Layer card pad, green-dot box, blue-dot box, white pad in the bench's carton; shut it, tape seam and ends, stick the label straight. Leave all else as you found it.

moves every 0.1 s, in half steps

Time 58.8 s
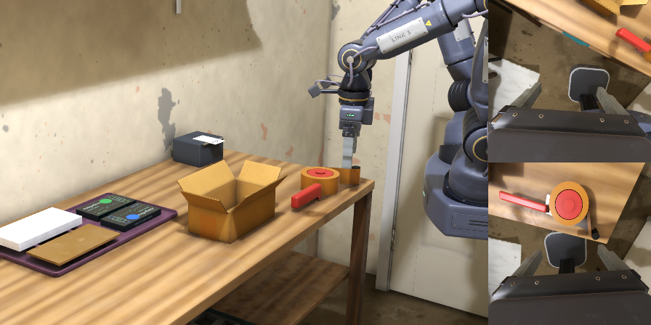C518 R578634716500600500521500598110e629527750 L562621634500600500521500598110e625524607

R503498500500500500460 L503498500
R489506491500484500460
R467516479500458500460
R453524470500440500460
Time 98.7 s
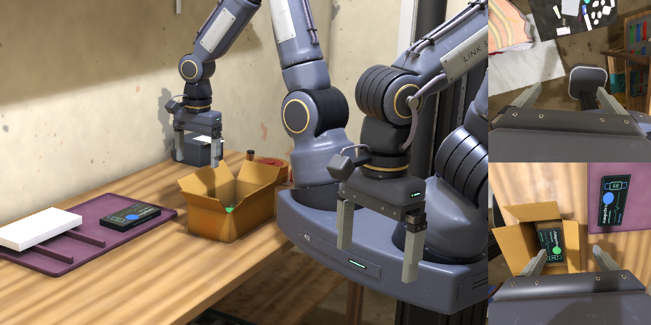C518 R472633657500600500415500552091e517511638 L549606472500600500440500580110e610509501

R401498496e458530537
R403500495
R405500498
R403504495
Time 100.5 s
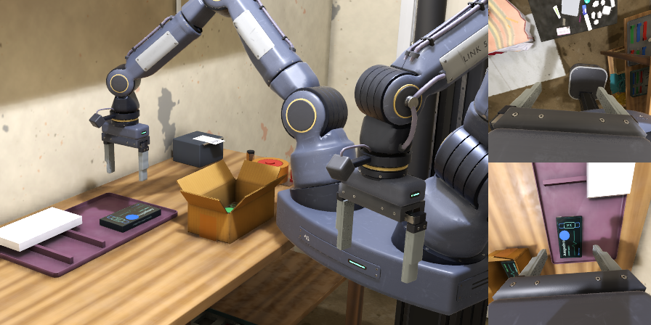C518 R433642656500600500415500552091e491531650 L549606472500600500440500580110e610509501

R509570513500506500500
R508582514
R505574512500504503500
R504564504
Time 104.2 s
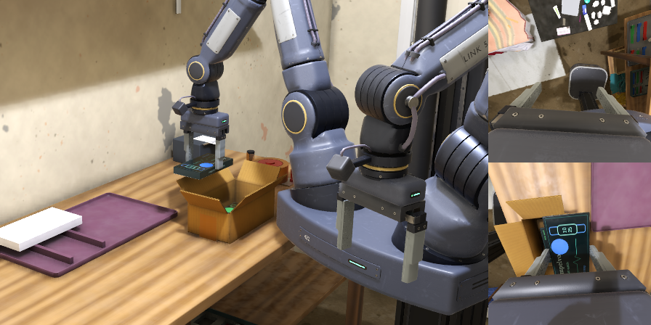C518 R482634658499600500415500553077e519511637 L549606472500600500440500580110e610509501

R598500499
R592500499
R559500499
hold
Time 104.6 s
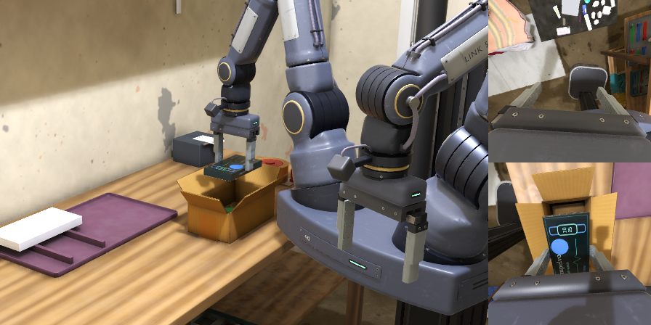C518 R497634657499600500415499553077e524508630 L549606472500600500440500580110e610509501

hold
hold
R500498500500498500500
hold
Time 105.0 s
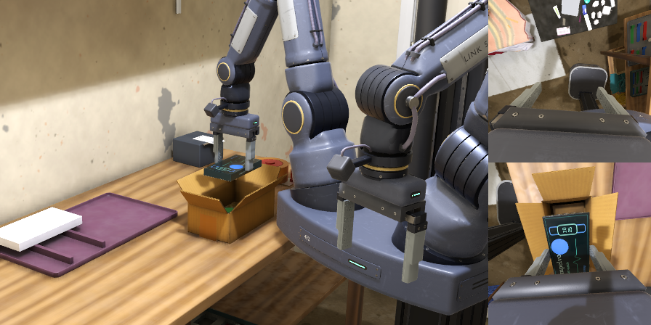C518 R497634657500600500415500552077e524508630 L549606472500600500440500580110e610509501

R501518501
R500552503
R499574501
R500576500501498499500
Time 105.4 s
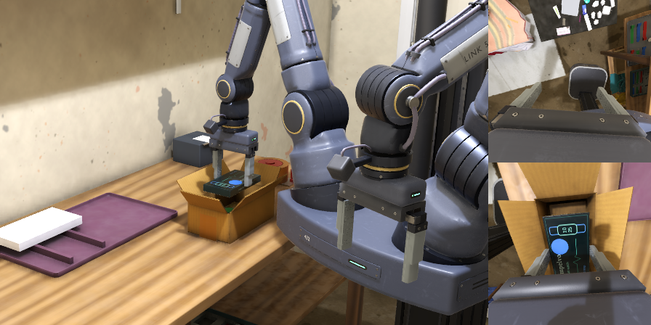C518 R496647658500600500415500552077e517512640 L549606472500600500440500580110e610509501

R503570500
R501562499500500500500
R501554499
R501540501
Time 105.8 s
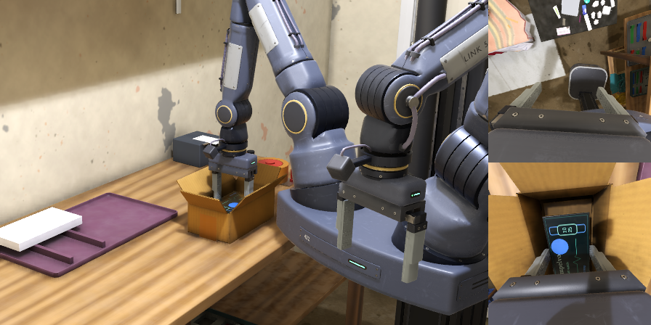C518 R497660658501600500414501552077e506523651 L549606472500600500440500580110e610509501

R501526501501500501510
R501510499500500500506
R501500499500500500500
R503498500
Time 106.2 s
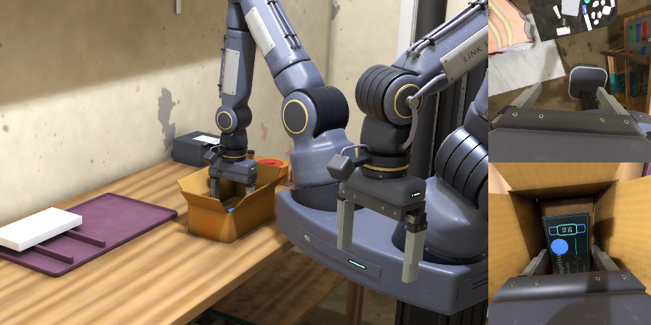C518 R496662658500600500414500552086e503526654 L549606472500600500440500580110e610509501

hold
hold
hold
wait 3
R500456500
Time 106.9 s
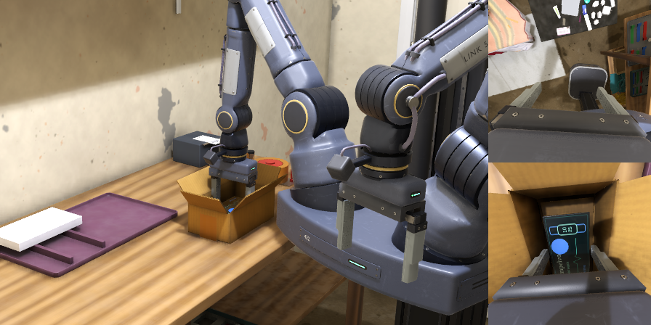C518 R497662658500600500414500552083e503526653 L549606472500600500440500580110e610509501

R500412500
R503398500
R499400499500500500527
R476414495
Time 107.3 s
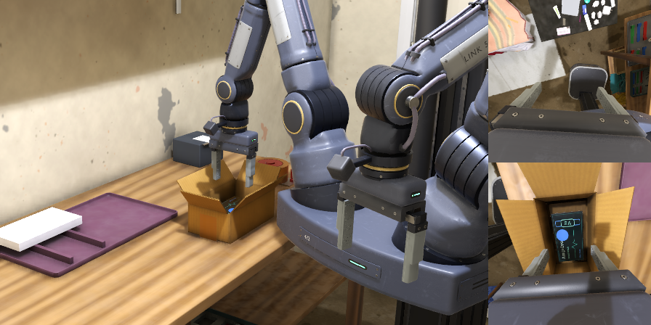C518 R496642658500600501414499552083e519511638 L549606472500600500440500580110e610509501

R448436491
R421466489
R408488487
R403498487
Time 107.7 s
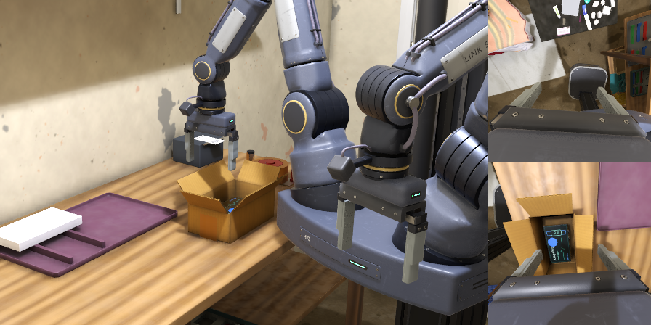C518 R480633655500600501414500552110e520510635 L549606472500600500440500580110e610509501

R401500485
R403500484e456530541
R400500484
R403500487499502501500
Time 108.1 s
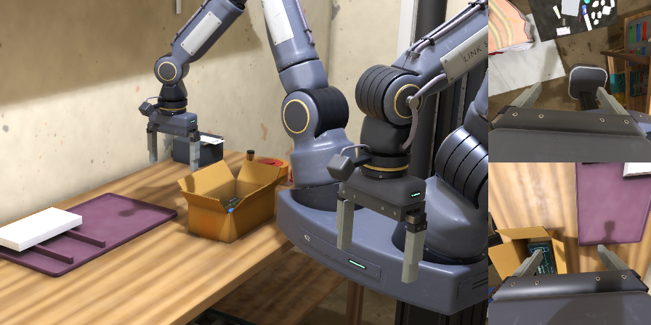C518 R458633652501600500415500552110e510517644 L549606472500600500440500580110e610509501

R401498485
R401498485
R401498485
R404500485
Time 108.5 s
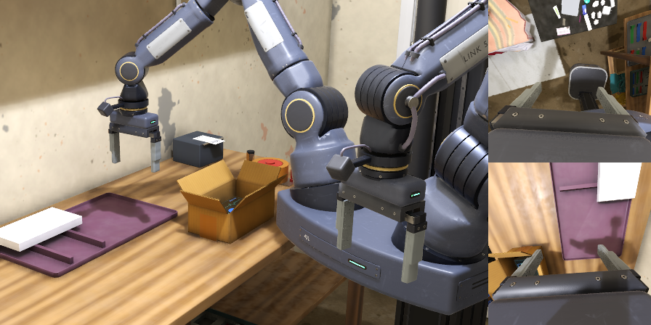C518 R436633649501600500415501552110e497526648 L549606472500600500440500580110e610509501

R401500485
R403498484
R404498485
R403504487e435568492
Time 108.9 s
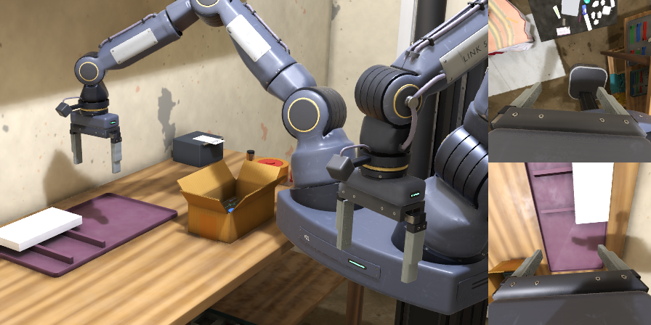C518 R417633646501600500415501552110e483538647 L549606472500600500440500580110e610509501

R406514487e434578485
R414534487e436584478
R428548488
R459536494
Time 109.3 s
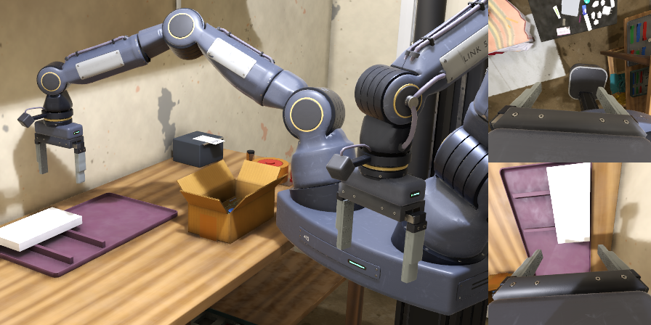C518 R395640643501600499415501552110e469556643 L548606472500600500440500580110e611509502

hold
hold
hold
R505540509
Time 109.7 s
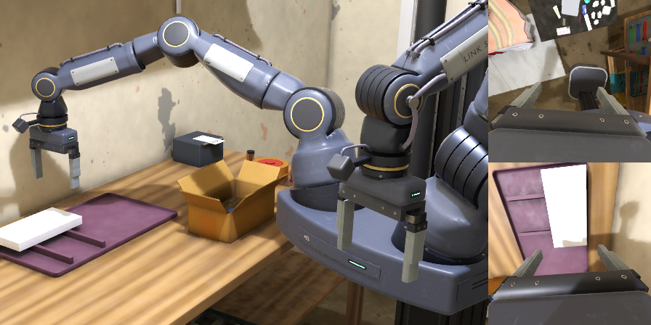C518 R394642643500600500415500552110e468558643 L549606472500600500440500580110e611509502

R509580516
R511588515
R507572504
R506558500
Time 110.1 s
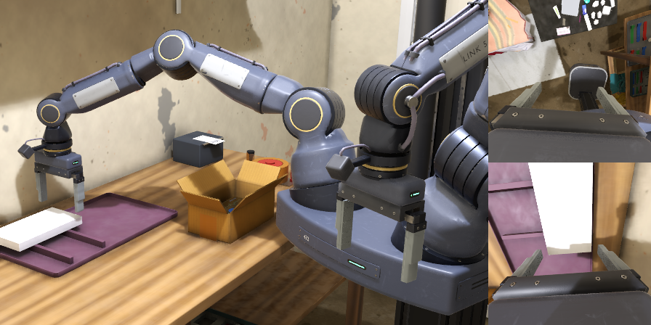C518 R395659645500600500415500552110e465566644 L549606472500600500440500580110e611509502

R503540500
R501520501
hold
hold
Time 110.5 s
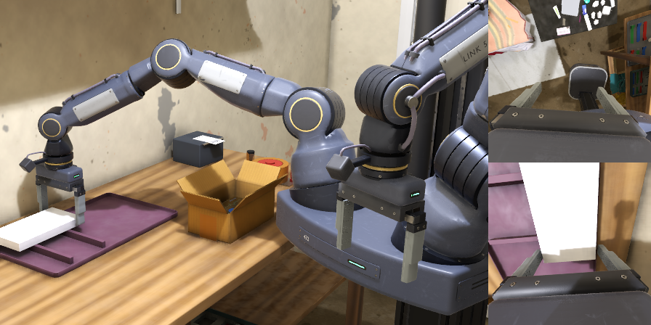C518 R395665645500600500415500552110e464570644 L549606472500600500440500580110e611509502

R503496497500500500473
hold
hold
hold
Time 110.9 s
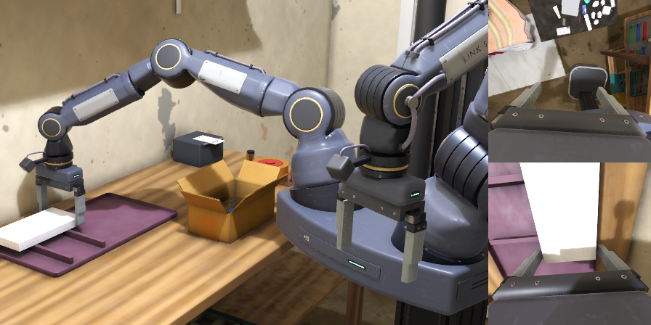C518 R395665645500600500415500552106e464570644 L549606472500600500440500580110e611509502

hold
hold
hold
hold
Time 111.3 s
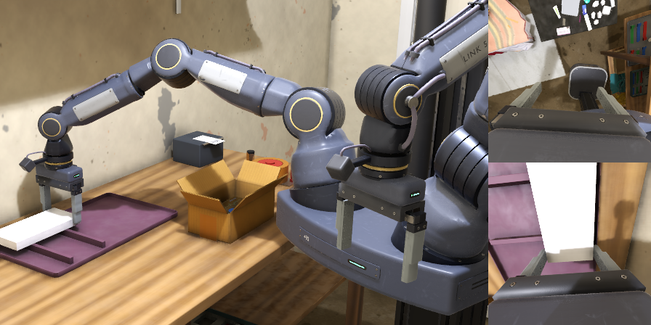C518 R395665645500600500415500552088e464570644 L549606472500600500440500580110e611509501

hold
hold
hold
R503468500
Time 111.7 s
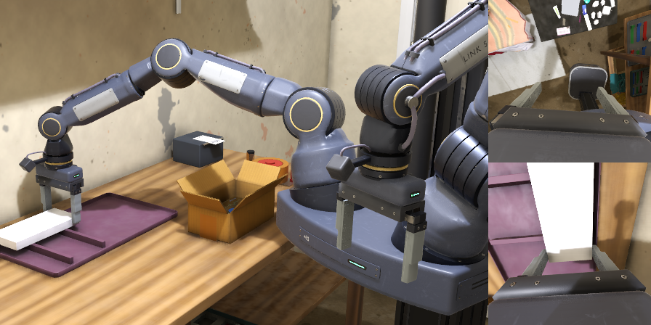C518 R395665645500600500415501552084e464570644 L549606472500600500440500580110e611509501

R503434500
R503410500
R506400500
R514400503
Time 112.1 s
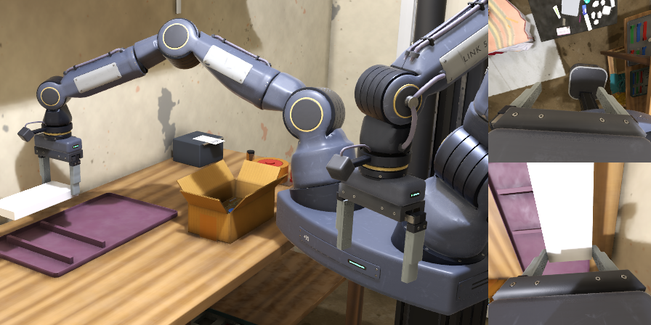C518 R395645645500600500415500552084e468559644 L549606472500600500440500580110e611509502

R531410507
R559436516e552430523
R587464526e564426531
R598486526501500499500e567432525
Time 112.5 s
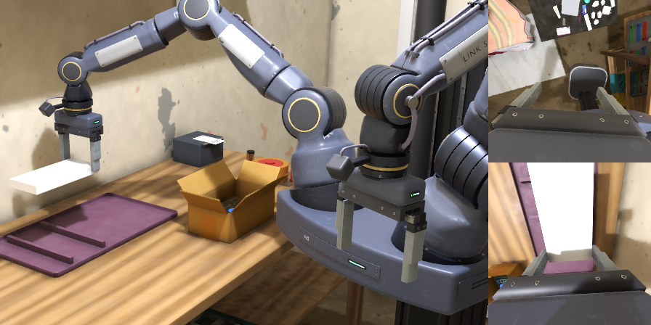C518 R410633649500600500415500552084e479543648 L549606472500600500440500580110e611509501

R602494525
R602498525
R602498528
R601498526
